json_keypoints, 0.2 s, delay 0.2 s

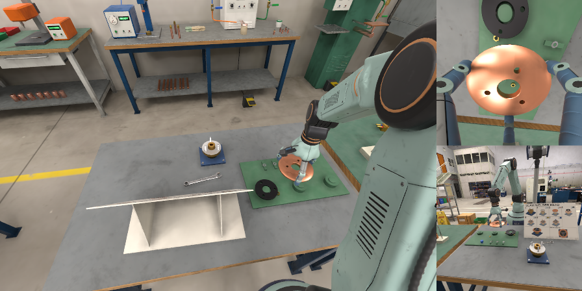R 403 -176 990, 0 -1 -100, 93 -38 1, 121, tips 0 -69 148, 59 34 147, -59 34 147. Base. Camera 49 195 1551, 67 -13 -73, -18 -98 0
{"arm": {"points": [402.6, -175.3, 1110.5, 337.7, -149.5, 990.1, 468.2, -202.6, 990.8], "thumb": [0.0, -69.0, 148.2], "index": [58.9, 34.0, 147.3], "middle": [-59.4, 33.9, 147.2]}, "base": [0.0, 0.0, 0.000]}

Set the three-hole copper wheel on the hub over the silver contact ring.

{"arm": {"points": [459.0, -102.6, 1119.8, 397.2, -89.6, 999.8, 520.7, -115.8, 999.8], "thumb": [0.0, -31.5, 146.9], "index": [8.6, 4.9, 138.9], "middle": [-8.1, 5.1, 138.7]}, "base": [-0.2, 0.1, 0.000]}
